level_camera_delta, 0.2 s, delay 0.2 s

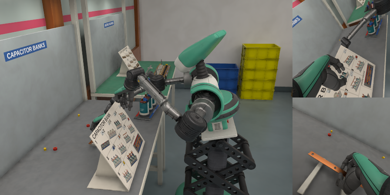R -306 755 1378, -5 97 -25, -98 0 18, 5, tips 18 32 107, 18 59 108, 6 45 62, -10 42 56, -22 42 51. L -108 502 1192, 0 100 1, 63 0 -78, 20, tips 15 -29 124, 24 -65 125, 6 -64 125, -10 -40 66, -21 -39 59. Base. Camera 784, -1 36 93, 100 3 0

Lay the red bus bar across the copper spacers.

R500492500500500500495t500507496i502492496m500499501r500500500l501499501 L500500500500500500499t500500500i500500500m500500500r500500500l500500500 B500500500
